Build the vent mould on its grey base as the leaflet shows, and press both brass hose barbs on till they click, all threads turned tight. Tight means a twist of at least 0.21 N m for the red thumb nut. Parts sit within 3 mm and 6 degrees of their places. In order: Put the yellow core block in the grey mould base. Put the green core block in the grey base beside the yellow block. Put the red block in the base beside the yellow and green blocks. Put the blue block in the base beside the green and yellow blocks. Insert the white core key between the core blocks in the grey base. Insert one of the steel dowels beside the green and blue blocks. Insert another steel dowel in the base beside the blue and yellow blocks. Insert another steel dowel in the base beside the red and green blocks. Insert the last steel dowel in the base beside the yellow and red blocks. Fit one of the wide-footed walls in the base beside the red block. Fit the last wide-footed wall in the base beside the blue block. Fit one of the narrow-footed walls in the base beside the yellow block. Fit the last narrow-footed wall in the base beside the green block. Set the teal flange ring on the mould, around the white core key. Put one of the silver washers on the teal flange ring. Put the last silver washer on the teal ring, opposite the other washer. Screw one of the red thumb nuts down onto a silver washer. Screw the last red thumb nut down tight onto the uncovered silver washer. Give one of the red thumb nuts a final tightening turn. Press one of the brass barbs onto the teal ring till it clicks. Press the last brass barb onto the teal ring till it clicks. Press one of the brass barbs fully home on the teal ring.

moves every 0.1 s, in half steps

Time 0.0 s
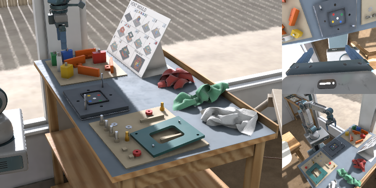C526 R420645676500600500529500404110e359578613

hold
B505500506
B517500521
B533501541
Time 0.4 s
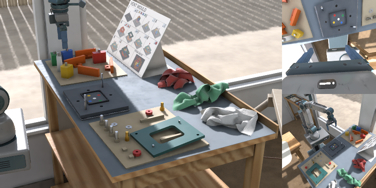C526 R421644679500600500531500405110e361578614

R503502503 B542502554
B541502552
B529501536
hold
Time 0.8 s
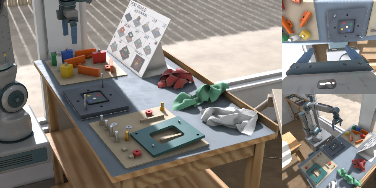C526 R425645693500600500543500410110e374578621

R498498496
hold
hold
hold
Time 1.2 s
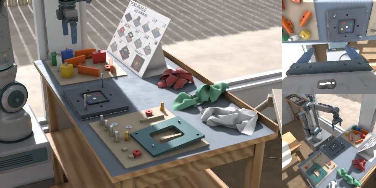C526 R425645692500600500543500410110e374578621

hold
R500500500
hold
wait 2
R499478507500494500460
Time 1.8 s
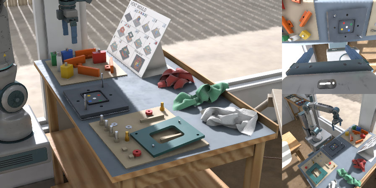C526 R425644692500600500543500410109e375578621

R493464518500486500460
R482480549500476500460
R473514578500470500460
R469540597500466500500
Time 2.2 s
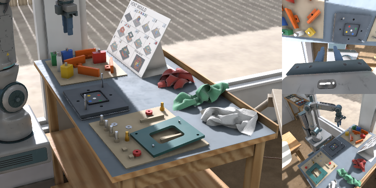C526 R422643704500600500558500418030e378578625

R466550600500466500500
R463552599500466500500
R465554599500466500500
R469560588502466499500
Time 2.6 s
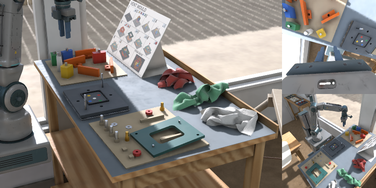C526 R415653723500600499575500434030e387580639

R475568577503466501500
R481576552503470501500
R490580533500472500500
R495580513500476500500
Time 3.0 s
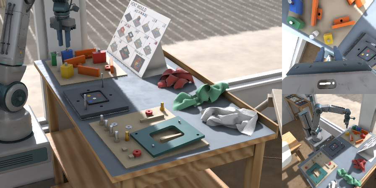C526 R411669733500600499587500451030e393584650

R498576505500478500500
R500562500502486499500
R500546500
R499524498
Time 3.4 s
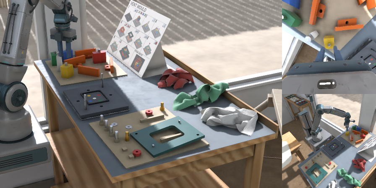C526 R411680734500600500591500459030e395586654

R502510499
hold
hold
hold
R500520500
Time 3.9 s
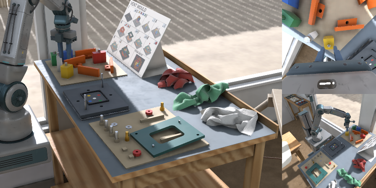C526 R411681733500600500591500459030e396586654

R500542500498502501500
R500548500
R501536502
R500518500
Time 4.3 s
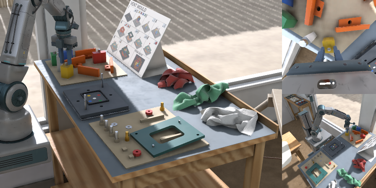C526 R411688734500600499591500458030e398588658

R500508500
hold
R499500498500500500470
hold
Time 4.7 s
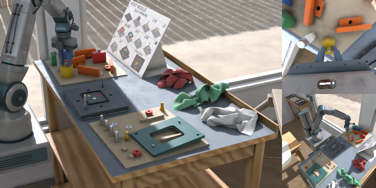C526 R411690734500600499591500458015e398588658

hold
hold
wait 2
R501474497500504500500
R505452491500508500500
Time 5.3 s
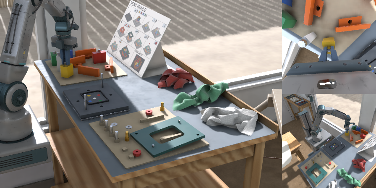C526 R411687733499600499590500456012e397588658

R520440465502518499500
R536450434500526500500
R550464410500530500500
R556478399500532500500
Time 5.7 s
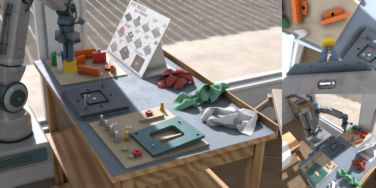C526 R419678720500600500581500441012e393583646

R558488394500532500500
R558490394498532501500
R558488394498532501500
R557488396499534498500
